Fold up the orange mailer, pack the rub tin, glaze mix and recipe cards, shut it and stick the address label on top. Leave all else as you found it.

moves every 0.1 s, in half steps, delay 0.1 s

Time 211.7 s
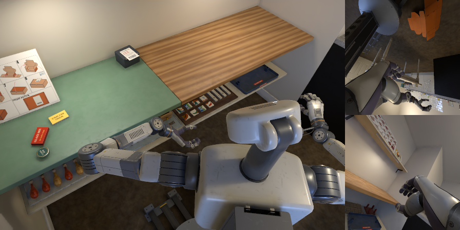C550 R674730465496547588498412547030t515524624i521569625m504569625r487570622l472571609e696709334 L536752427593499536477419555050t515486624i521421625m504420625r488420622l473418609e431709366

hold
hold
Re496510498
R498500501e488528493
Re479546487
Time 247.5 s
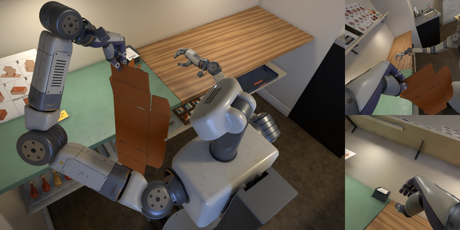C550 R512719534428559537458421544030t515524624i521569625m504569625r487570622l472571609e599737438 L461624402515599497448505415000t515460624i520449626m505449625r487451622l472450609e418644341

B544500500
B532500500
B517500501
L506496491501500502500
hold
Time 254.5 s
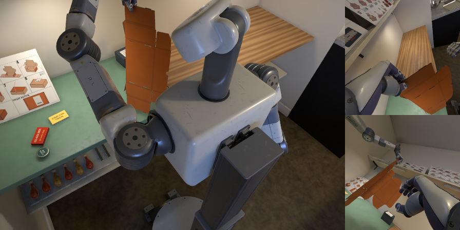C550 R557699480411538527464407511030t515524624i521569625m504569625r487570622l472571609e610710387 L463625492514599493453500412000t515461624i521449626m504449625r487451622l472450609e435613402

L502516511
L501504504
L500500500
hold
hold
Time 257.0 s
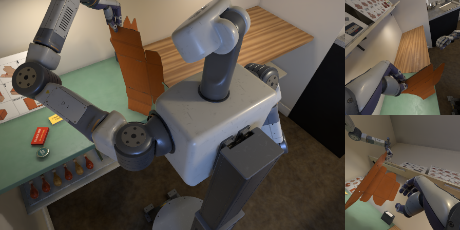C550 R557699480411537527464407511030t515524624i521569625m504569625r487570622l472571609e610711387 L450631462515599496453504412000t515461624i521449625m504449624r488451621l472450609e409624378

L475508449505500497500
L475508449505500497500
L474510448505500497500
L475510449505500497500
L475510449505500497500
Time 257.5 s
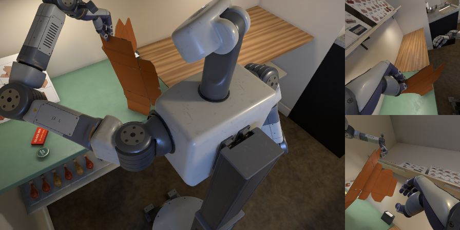C550 R557699480411537527464407511030t515524624i521569625m504569625r487570622l472571609e610710387 L443633449518598502453510412000t515461624i521450625m504449624r487451621l472450609e401630363

L475510449505502497500
L476514451505502497500e483516436
L476514451505500497500
L476516451505500497500
L478514454505500497500
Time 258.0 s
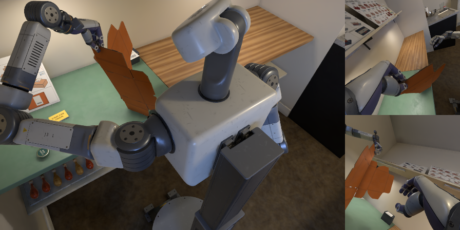C550 R557699480411538527464407511030t515524624i521569625m504569625r487570622l472571609e610710387 L437635435520598507453516413000t515461624i521450625m504449624r488451621l472450609e396635347

L481510462503500498500
L486506469503500498500
L493504483
hold
hold
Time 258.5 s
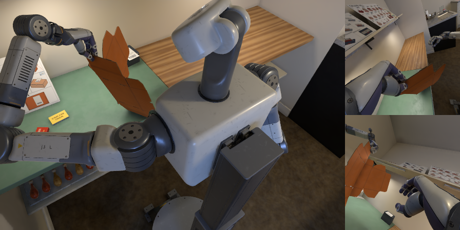C550 R557699480411538527464407511030t515524624i521569625m504569625r487570622l472571609e610710387 L434638427522597510454520414000t515461624i521450625m504449624r488451621l472450609e395638335

L498500501
hold
R500502500
R500506500e497508499 L500498500e499502503
R500512500e497514499 Le499506506
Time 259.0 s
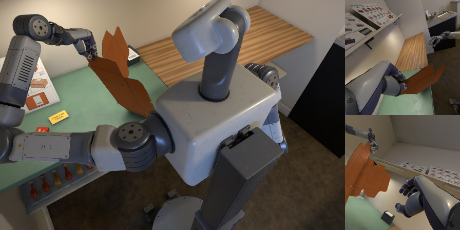C550 R557700480411538527464407511030t515524624i521569625m504569625r487570622l472571609e610710388 L433638427522597510454520414000t515461624i521450625m504449624r488451621l472450609e395638335

R500516500e500518500 Le500510507
R500520500e502522499 Le500512510
R500526500e502526499 Le501514512
R500530500e500530500 Le501516512
R500534500e500534500 Le500518514
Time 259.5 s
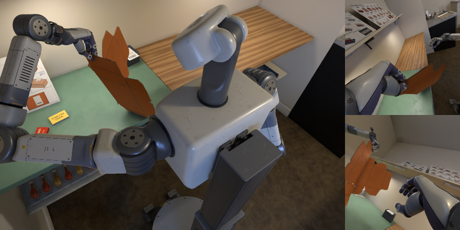C550 R557705480411538527464407511030t515524624i521569625m504569625r487570622l472571609e610716387 L433637428522597510454520414000t515461624i521450625m504449624r488451621l472450609e395641337

R500536500e500538500 Le501518516
R500538500e500540500 Le501520516
R500542500e500542500 Le502520518
R500544500e500542500 Le502520518
R500544500e500542500 Le502520518
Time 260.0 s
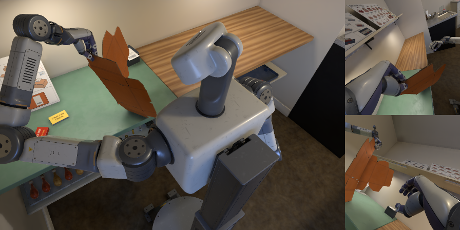C550 R557716480411538527464407511030t515524624i521569625m504569625r487570622l472571609e609726387 L433637428522597510454520414000t515461624i521450625m504449624r488451621l472450609e396646341

R500544500e500542500 Le504520519
R500546500e500542500 Le505520518
R500544500e500542500 Le505518518
R500542500e500542500 Le505516518
R500542500e500542500 Le507518517
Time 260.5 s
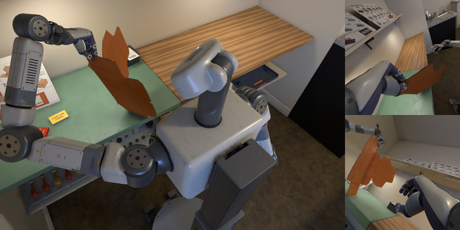C550 R557728480411537527464407511030t515524624i521569625m504569625r487570622l472571609e609737387 L433637428522597510454520414000t515461624i521450625m504449624r488451621l472450609e397651345

R500540500e500542500 Le507516517
R500536500e500542500 Le507516517
R500532500e503540501 Le508514516
R500530500e503532501 Le506512513
R500526500e500526500 L500502500e505510511
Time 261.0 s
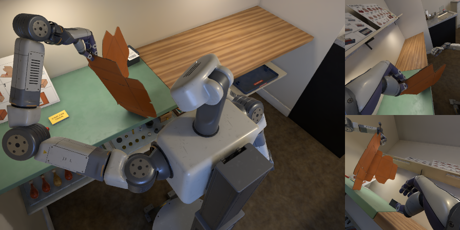C550 R557738480411538527464407511030t515524624i521569625m504569625r487570622l472571609e609748387 L433637428522597510454520414000t515461624i521450625m504449624r488451621l472450609e398656350

R500522500e500522500 Le506508508
R500518500e500518500
R500512500e500512500
R500508500
hold
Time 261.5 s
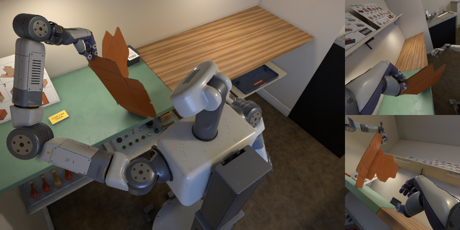C550 R557742480411538527464407511030t515524624i521569625m504569625r487570622l472571609e610753387 L433637428522597510454520414000t515461624i521450625m504449624r488451621l472450609e400658352

hold
Lt502461479i497530482
hold
hold
hold
Le501516519
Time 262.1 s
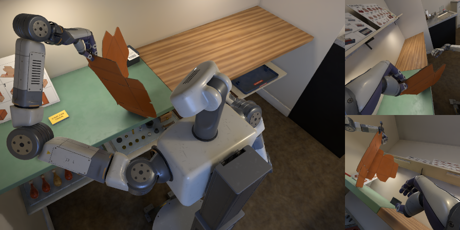C550 R557742480411538527464407511030t515524624i521569625m504569625r487570622l472571609e609754387 L433637427522597510454520414000t515461624i521449625m504449624r488451621l472450609e400658352

Le503526532
Le505528540
Le507526539
hold
hold
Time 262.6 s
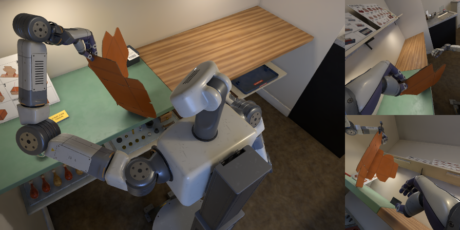C550 R557742480411538527464407511030t515524624i521569625m504569625r487570622l472571609e610754387 L433637428522597510454520414000t515461624i521449625m504449624r488451621l472450609e401664359

hold
L491506487502502499500
L479514473505504497500
L467520459508506494500
L462526448510508493500
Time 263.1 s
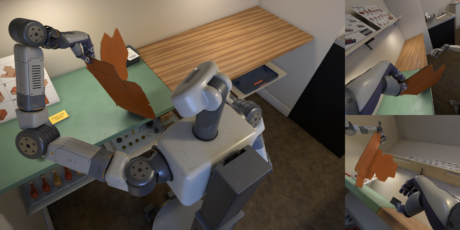C550 R557743480411537527464407511030t515524624i521569625m504569625r487570622l472571609e610754387 L431639424524596512452522415000t515461624i521449625m504449624r488451621l472450609e399666357

L455530441512508492500
L450536437512508492500
L448540438512508492500
L448544441512508492500
L447548444512508492500
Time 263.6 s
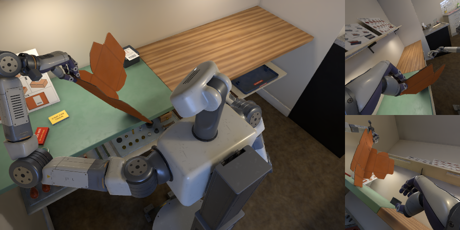C550 R557742480411538527464407511030t515524624i521569625m504569625r487570622l472571609e610754387 L419648409532593521449535422000t515461624i521449625m504449624r488451621l472450609e396680340

L447550447513508491500
L448554448513506491500
L451558449513506491500
L453560449513504491500
L453562452512504489500
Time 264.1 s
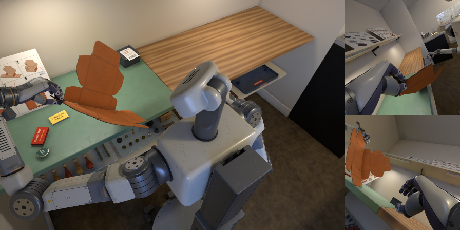C550 R557742480411538527464407511030t515524624i521569625m504569625r487570622l472571609e610754387 L405662394541586531448549430000t515461624i521449625m504449624r488451621l472450609e397692320

L455564456512504489500
L457570459514504488500
L462576465515504487500
L466582472515502487500
L474586479515502487500
